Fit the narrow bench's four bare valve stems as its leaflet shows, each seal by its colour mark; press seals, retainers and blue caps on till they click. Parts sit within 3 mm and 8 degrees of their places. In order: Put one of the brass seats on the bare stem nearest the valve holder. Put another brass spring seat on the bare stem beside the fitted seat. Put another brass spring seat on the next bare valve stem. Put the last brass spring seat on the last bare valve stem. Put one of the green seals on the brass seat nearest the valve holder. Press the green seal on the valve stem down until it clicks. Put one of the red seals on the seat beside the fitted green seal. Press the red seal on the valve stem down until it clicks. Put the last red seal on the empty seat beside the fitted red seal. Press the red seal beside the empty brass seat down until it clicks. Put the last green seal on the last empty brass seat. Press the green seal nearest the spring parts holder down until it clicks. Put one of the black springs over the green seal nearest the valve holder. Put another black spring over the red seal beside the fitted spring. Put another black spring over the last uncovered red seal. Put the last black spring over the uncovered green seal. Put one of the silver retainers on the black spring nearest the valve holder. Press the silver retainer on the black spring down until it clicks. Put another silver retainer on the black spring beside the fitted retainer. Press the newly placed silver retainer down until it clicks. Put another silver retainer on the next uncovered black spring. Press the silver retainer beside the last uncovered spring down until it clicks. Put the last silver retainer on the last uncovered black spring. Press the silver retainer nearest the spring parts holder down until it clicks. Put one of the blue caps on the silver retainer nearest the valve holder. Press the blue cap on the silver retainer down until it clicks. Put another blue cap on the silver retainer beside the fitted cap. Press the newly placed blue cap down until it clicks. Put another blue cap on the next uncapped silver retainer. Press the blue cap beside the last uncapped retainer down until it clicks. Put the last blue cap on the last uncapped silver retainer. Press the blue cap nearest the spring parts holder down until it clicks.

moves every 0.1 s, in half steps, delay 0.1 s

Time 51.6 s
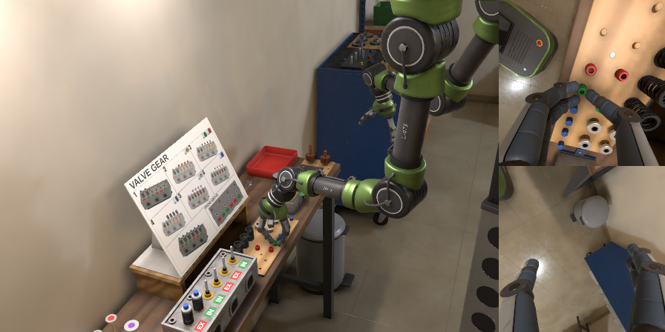C530 R613726699489596526433473569126t500425646i512574647m488574647e644661619 L504749567502600499402502521007t500514646i512487648m488491647e580671505

Lt500492497i500507498m500502498
hold
Lt500494498i500507498
L501492496
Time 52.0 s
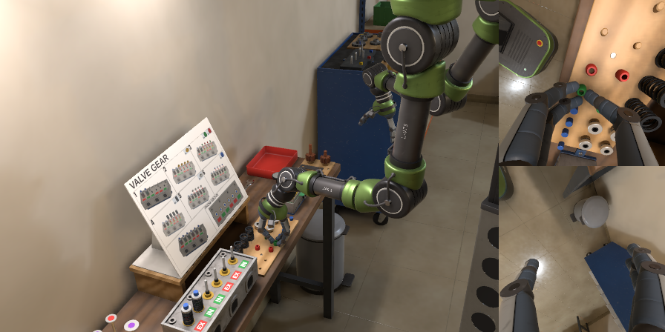C530 R613727699489596526433474569126t500425646i512574647m488574647e644661619 L504749567502600499402502521003t500511645i512488647m488495645e580671505

L498480493500498500500t500496499
L488462478500494500500i500508497
L474444457500490500500
L459430435500486500500
